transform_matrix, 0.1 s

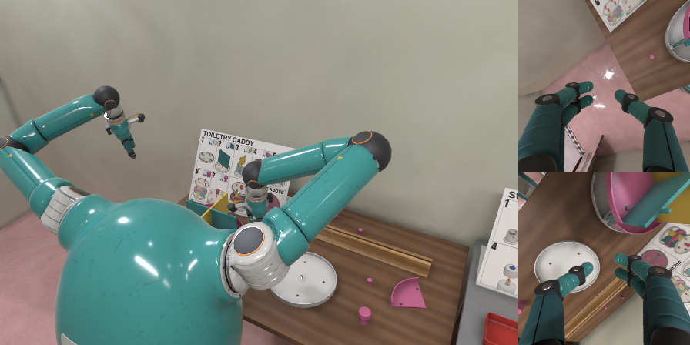R 364 -90 969, 26 13 -96, 72 63 28, 30, tips 0 -24 145, 12 23 147, -12 23 146. L 438 401 1096, 32 11 -94, -64 -71 -30, 30, tips 0 24 146, 12 -23 147, -12 -23 147. Base. Camera -477 -457 1753, 77 33 -55, 37 -93 -3
right matrix: -0.638 0.723 0.265 0.364 0.766 0.630 0.126 -0.090 -0.075 0.283 -0.956 0.969; gripper: 0.030; thumb: 0.000 -0.024 0.145; index: 0.012 0.023 0.147; middle: -0.012 0.023 0.146
left matrix: 0.699 -0.639 0.320 0.438 -0.699 -0.706 0.115 0.401 0.153 -0.304 -0.940 1.096; gripper: 0.030; thumb: 0.000 0.024 0.146; index: 0.012 -0.023 0.147; middle: -0.012 -0.023 0.147
base: 0.000 0.000 0.000

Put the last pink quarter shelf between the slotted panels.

right matrix: -0.668 0.687 0.285 0.394 0.730 0.680 0.071 -0.147 -0.145 0.256 -0.956 0.958
left matrix: 0.699 -0.639 0.321 0.438 -0.698 -0.706 0.116 0.401 0.152 -0.305 -0.940 1.097; thumb: 0.000 0.024 0.145
